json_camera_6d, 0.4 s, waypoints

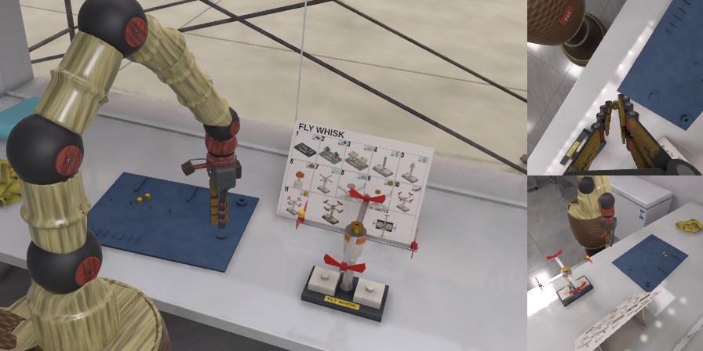R -109 111 1448, -5 83 56, -31 -54 78, 12. Base. Camera 1094, 4 -83 -55
{"arm": {"position": [-0.109, 0.111, 1.448], "rotation": [-0.948, 0.137, -0.287, -0.314, -0.542, 0.779], "gripper": 0.012}, "base": [0.000, 0.000, 0.000]}

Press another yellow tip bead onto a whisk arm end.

{"arm": {"position": [-0.024, 0.113, 1.384], "rotation": [-0.990, 0.040, -0.137, -0.136, -0.547, 0.826], "gripper": 0.007}, "base": [0.000, 0.000, 0.000]}
